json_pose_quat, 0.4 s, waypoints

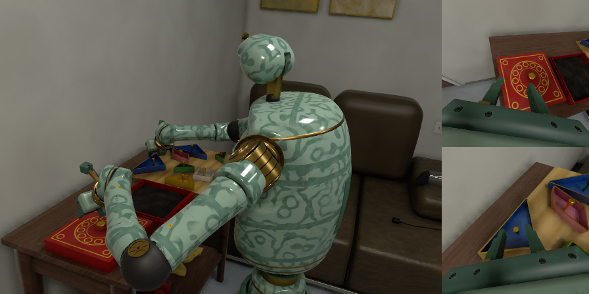R 638 -409 849, 50 -51 -71, -71 -71 1, 40. L 531 222 938, 61 -33 -72, -49 -87 -1, 50. Base. Camera -54 1014 1529, 24 -89 -37, -96 -29 6
{"right": {"position": [0.638, -0.409, 0.849], "rotation": [0.150, 0.853, -0.353, 0.352], "gripper": 0.040}, "left": {"position": [0.531, 0.222, 0.938], "rotation": [0.091, 0.896, -0.234, 0.366], "gripper": 0.050}, "base": [0.000, 0.000, 0.000]}

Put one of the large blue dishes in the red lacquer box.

{"right": {"position": [0.650, -0.422, 0.818], "rotation": [0.155, 0.853, -0.354, 0.350]}}
